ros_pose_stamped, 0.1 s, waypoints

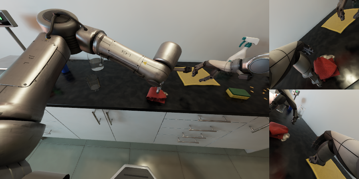R 620 -346 260, 25 24 -94, 67 66 34, 32, tips 15 27 134, 25 75 135, 7 75 136, -11 75 131. L 547 -103 249, 0 1 -100, -100 7 1, 104, tips 9 10 133, 25 -112 135, 7 -112 135, -11 -113 132. Base. Head 5 43. Camera 138 3 582, 73 6 -68, 8 -100 0
right_pose: {position: {x: 0.6195, y: -0.3456, z: 0.2601}, orientation: {x: 0.383, y: 0.907, z: 0.161, w: 0.067}}
right_gripper: {position: 0.0321}
right_thumb: {thumb_x: 0.0146, thumb_y: 0.0267, thumb_z: 0.1342}
right_index: {index_x: 0.0246, index_y: 0.0748, index_z: 0.1353}
right_middle: {middle_x: 0.0067, middle_y: 0.0752, middle_z: 0.1356}
right_ring: {ring_x: -0.0112, ring_y: 0.0752, ring_z: 0.1311}
left_pose: {position: {x: 0.5469, y: -0.1034, z: 0.2486}, orientation: {x: -0.680, y: 0.733, z: 0.004, w: 0.000}}
left_gripper: {position: 0.1037}
left_thumb: {thumb_x: 0.0088, thumb_y: 0.0100, thumb_z: 0.1331}
left_index: {index_x: 0.0250, index_y: -0.1123, index_z: 0.1346}
left_middle: {middle_x: 0.0066, middle_y: -0.1125, middle_z: 0.1355}
left_ring: {ring_x: -0.0113, ring_y: -0.1131, ring_z: 0.1317}
base: {forward: 0.0000, left: 0.0000, turn_left: 0.000}
head: {pan: 0.081, tilt: 0.751}

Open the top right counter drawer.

right_pose: {position: {x: 0.6202, y: -0.3446, z: 0.2602}, orientation: {x: 0.382, y: 0.908, z: 0.161, w: 0.068}}
right_gripper: {position: 0.0324}
right_thumb: {thumb_x: 0.0145, thumb_y: 0.0271, thumb_z: 0.1342}
right_index: {index_x: 0.0251, index_y: 0.0744, index_z: 0.1358}
right_middle: {middle_x: 0.0066, middle_y: 0.0761, middle_z: 0.1355}
right_ring: {ring_x: -0.0111, ring_y: 0.0752, ring_z: 0.1311}
left_pose: {position: {x: 0.5475, y: -0.1089, z: 0.2468}, orientation: {x: -0.680, y: 0.733, z: 0.000, w: -0.001}}
left_thumb: {thumb_x: 0.0085, thumb_y: 0.0099, thumb_z: 0.1328}
left_index: {index_x: 0.0250, index_y: -0.1125, index_z: 0.1346}
left_middle: {middle_x: 0.0066, middle_y: -0.1126, middle_z: 0.1354}
left_ring: {ring_x: -0.0112, ring_y: -0.1133, ring_z: 0.1316}
base: {forward: 0.0002, left: 0.0003, turn_left: 0.000}
head: {pan: 0.095, tilt: 0.748}
